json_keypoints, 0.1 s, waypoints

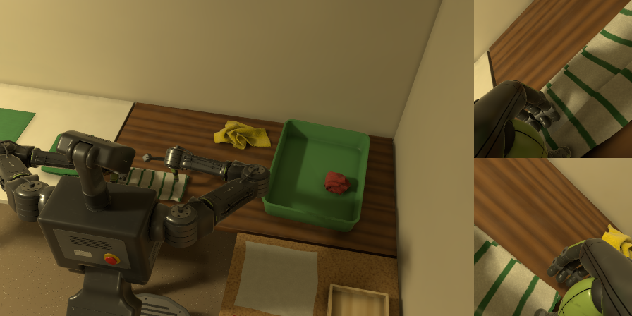R 468 -78 829, 1 1 -100, 99 12 1, 44, tips 15 18 124, 21 76 125, 4 76 125, -12 77 122, -27 79 109. L 405 138 799, -1 0 -100, -99 16 1, 33, tips 15 -23 124, 21 -72 126, 4 -71 125, -13 -72 121, -28 -74 109. Base. Camera -742 -498 2248, 68 11 -72, 18 -98 2
{"right": {"points": [467.0, -79.1, 948.6, 436.9, -81.4, 828.2, 500.1, -73.9, 829.0], "thumb": [15.0, 17.7, 124.2], "index": [21.0, 76.5, 125.3], "middle": [4.0, 76.1, 125.1], "ring": [-12.5, 77.0, 121.9], "little": [-27.4, 78.9, 109.0]}, "left": {"points": [406.0, 138.0, 919.0, 379.0, 142.3, 799.2, 431.5, 133.8, 798.9], "thumb": [15.1, -23.0, 124.1], "index": [21.0, -71.6, 125.9], "middle": [4.2, -70.7, 125.2], "ring": [-12.8, -71.7, 121.5], "little": [-27.6, -73.9, 109.1]}, "base": [0.0, 0.0, 0.000]}

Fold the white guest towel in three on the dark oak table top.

{"right": {"points": [467.6, -78.9, 948.6, 436.9, -81.4, 828.3, 500.1, -73.3, 828.9], "thumb": [15.4, 17.6, 124.0], "index": [21.0, 76.5, 125.2], "middle": [3.9, 75.6, 125.4], "ring": [-12.5, 76.8, 121.8], "little": [-27.4, 78.7, 109.0]}, "left": {"points": [406.6, 138.0, 914.5, 379.6, 142.4, 794.6, 432.3, 133.9, 794.3], "thumb": [15.2, -22.0, 124.1], "index": [21.0, -71.1, 125.0], "middle": [4.2, -71.7, 125.2], "ring": [-12.8, -71.6, 121.5], "little": [-27.5, -73.8, 109.0]}, "base": [0.6, -0.1, 0.000]}
